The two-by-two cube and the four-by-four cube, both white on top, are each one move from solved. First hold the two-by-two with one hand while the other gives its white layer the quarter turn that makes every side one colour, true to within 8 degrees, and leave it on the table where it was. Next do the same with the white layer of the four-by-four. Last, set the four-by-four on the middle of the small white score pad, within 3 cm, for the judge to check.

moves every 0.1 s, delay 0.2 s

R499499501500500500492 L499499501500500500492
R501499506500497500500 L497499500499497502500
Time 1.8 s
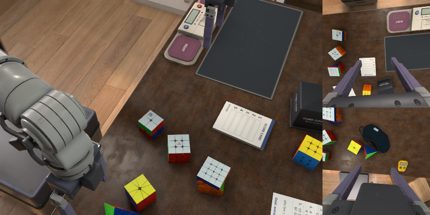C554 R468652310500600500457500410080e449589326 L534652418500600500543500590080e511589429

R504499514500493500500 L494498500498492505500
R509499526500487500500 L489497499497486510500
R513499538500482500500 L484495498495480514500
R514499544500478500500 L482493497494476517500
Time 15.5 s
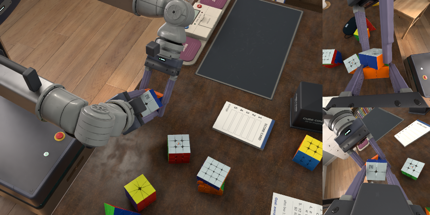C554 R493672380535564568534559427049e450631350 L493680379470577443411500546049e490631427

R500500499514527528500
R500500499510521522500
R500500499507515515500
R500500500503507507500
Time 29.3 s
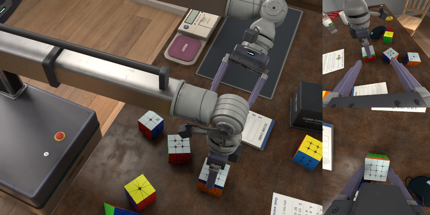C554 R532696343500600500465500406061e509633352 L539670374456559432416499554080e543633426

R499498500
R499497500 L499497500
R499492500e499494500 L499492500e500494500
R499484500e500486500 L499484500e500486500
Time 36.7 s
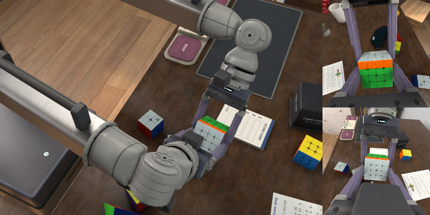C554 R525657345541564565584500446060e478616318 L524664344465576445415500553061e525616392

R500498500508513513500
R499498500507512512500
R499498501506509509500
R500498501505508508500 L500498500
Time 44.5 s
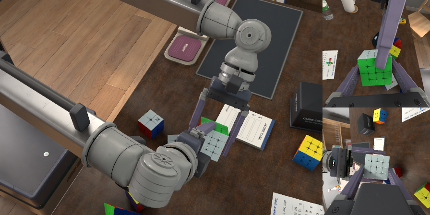C554 R524657344541564565466577445061e478616318 L524664344466576445407481532079e525616392

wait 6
L504498514
L509498529
L514497544499500499500
R500498502 L517496551497500499500
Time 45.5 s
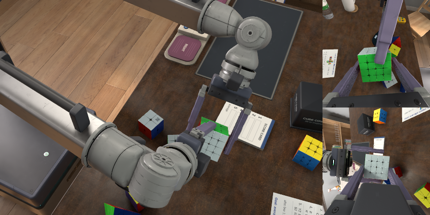C554 R524657344541564565466577445061e478616318 L526664349466576445407481532080e526616397

R504498506 L518493553495499498500
R510499513 L518492552494499498500
R520500525499501501500 L516490543493500498500
R528504535497501501500 L515489535492500498500
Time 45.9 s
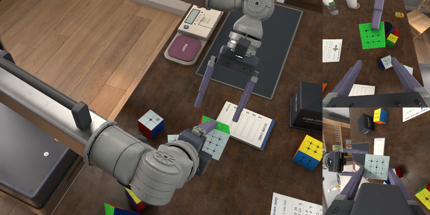C554 R526657347541564565466577445061e480616320 L534663370468573440406485532080e531616419

R532513542490500502500 L519489534492500498500
R532521543484500503500 L523489538493499497500
R533525545480500504500 L527489541492499497500
R533525544477500504500 L527488542492500498500
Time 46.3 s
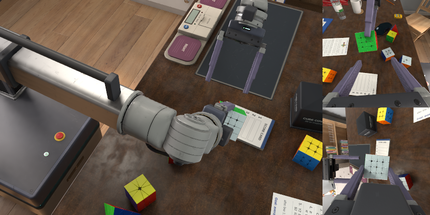C554 R539663363539574555463567436061e493616340 L542659386471567432406492533080e537616437

R532523544476500504500 L528488543493500498500
R530519541476500504500 L528489543494499498500
R523515532476500505500 L526491542495500498500
R515511522477500505500 L524493539497500499500
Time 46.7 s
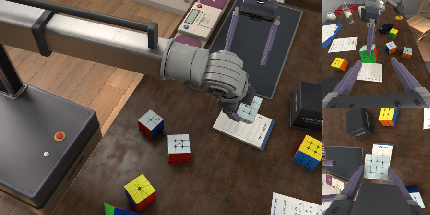C554 R553673381533590527460540417061e508616371 L554655404473561425405499533080e546616456

R507506512478500504500 L518496529
R502502505480500504500 L511497519
R499499501485500503500 L505498509
R499498501490500502500
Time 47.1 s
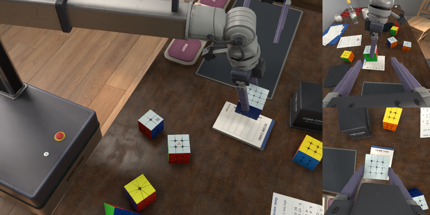C554 R558677387527596497458509409061e516616393 L563653417474559423405500533080e554616468

hold
hold
R498498499
hold
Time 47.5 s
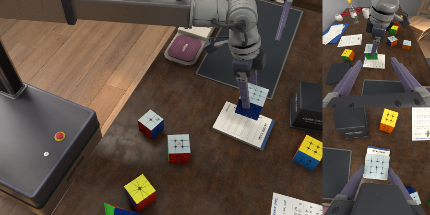C554 R558677388525596488458500409061e517616398 L563654418474559423405500533080e555616469

hold
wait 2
R498498499
hold
R498498499
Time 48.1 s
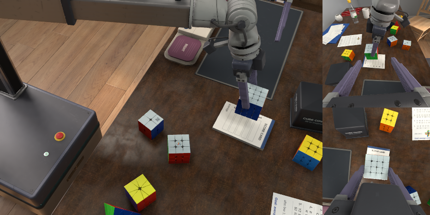C554 R558677388525596488458500409061e517616398 L563654417474559423405500533080e555616469

hold
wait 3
R499501500e500503500 L499501500e500503501
R499508500e500510500 L499508500e500510501
R499517500e501517500 L499517500e500517500
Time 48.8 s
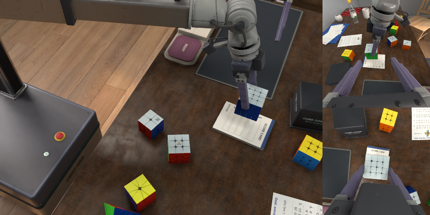C554 R557677387525596489458500409061e517617398 L563654417474559424405500533080e555617469

R499524500e501522500 L499524500e499522499
R499527500e502523499 L499527500e499523498
R499527500e502522499 L498526500e499522498
R499525500e500523500 L498523500e499523500
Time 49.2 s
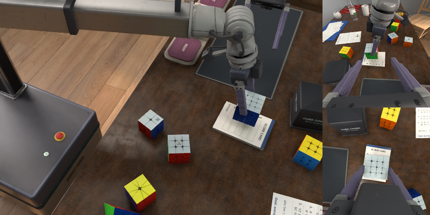C554 R558686388524596489458500409061e517625397 L563663417474560424405500533080e555625468

R499519500e497522501 L499517500e500522502
R499510500e497513501 Le501513502
Re498504501 L499500500
hold
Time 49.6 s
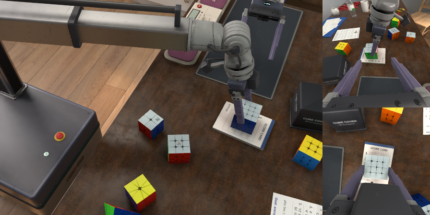C554 R557694388525596488458500409061e517634398 L563671417474559424405500533080e555634469

hold
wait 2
R499498499500500500519
hold
hold
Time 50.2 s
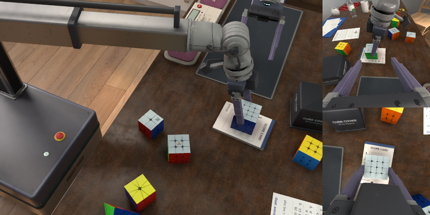C554 R558694388525596488458500409061e517634398 L563671417474559423405500533080e555634469

hold
hold
hold
hold
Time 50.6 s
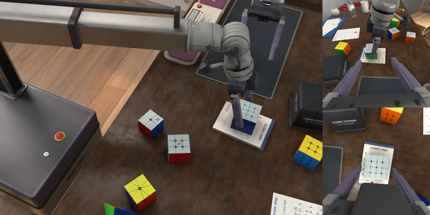C554 R558694387525596488458500409080e517634398 L563671417474559423405500533080e555634469

hold
R499496500 L499496500
R499490500e499492500 L499490500e499492500
R499482500e499484500 L498482500e499484500
R498474500e498479501 L498474500e500479501
R498469500e496477502 L499469500e501477502
R499469500e497477502 L499470500e501477502
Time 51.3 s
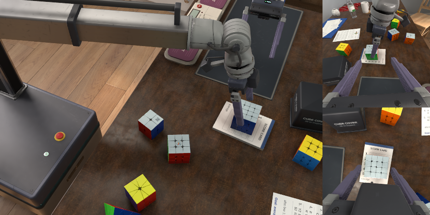C554 R558690387525596488458500409080e517628398 L563666417474559423405500533080e555628469

R500470500e498478501 L499471500e500478502
R500470500e499478500 L499472500e500478501
R499473500e500478500 L499475500e500478500
R499478500e502479499 L499481499e499479498
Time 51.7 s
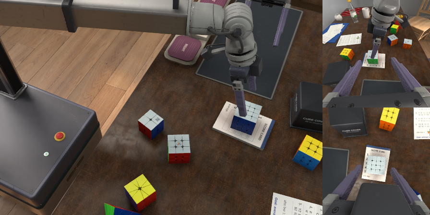C554 R558679387526596488458500409080e516618398 L563655417473557422405500533080e555618469

L498489499
hold
hold
hold
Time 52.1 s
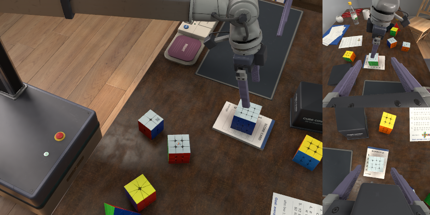C554 R558673387525596488458500409080e517612398 L563649417474559423405500533080e555612469

R498498500 L499498500
hold
hold
hold
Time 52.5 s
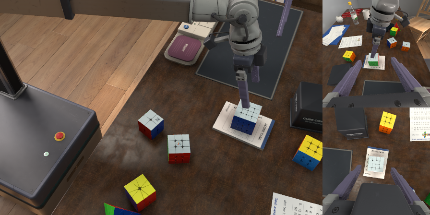C554 R557673387525596488458500409080e517612398 L563650417474559423405500533080e555612469

hold
hold
hold
hold
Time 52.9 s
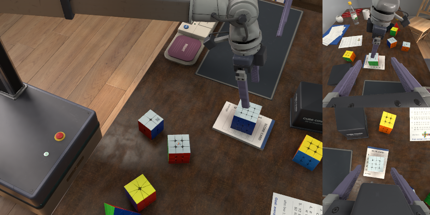C554 R557673387525596488458500409080e517612398 L563650417474559423405500533080e555612469

hold
hold
hold
hold
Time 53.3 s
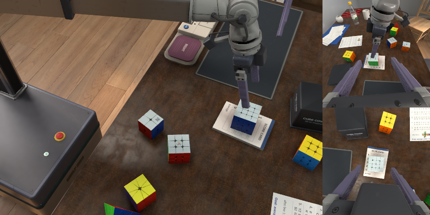C554 R557673387525596488458500409080e517612398 L563650417474559423405500533080e555612469

done
